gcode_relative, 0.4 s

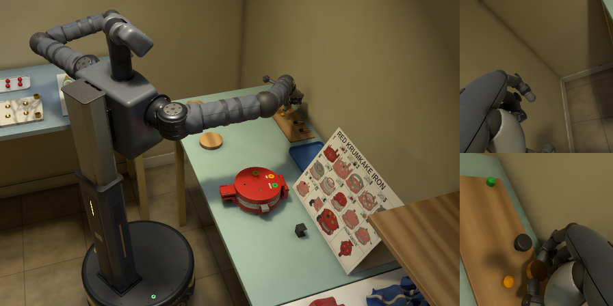R 737 -266 49, 1 0 -100, 99 14 1, 12, tips 17 28 107, 18 64 108, 7 45 63, -10 41 57, -21 41 52. L 451 402 184, 0 0 -100, -98 18 0, 42, tips 15 -7 118, 15 -86 120, 7 -43 74, -10 -40 66, -21 -39 59. Base. Camera -791 -1160 1295, 59 47 -66, 65 -76 4

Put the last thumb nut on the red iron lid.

T1 G91 G1 X0.3 Y0.3 Z1.0 A0.1 B0.3 C0.0 S0.0
T2 G91 G1 X0.0 Y0.0 Z0.0 A0.0 B0.0 C0.0 S42.3
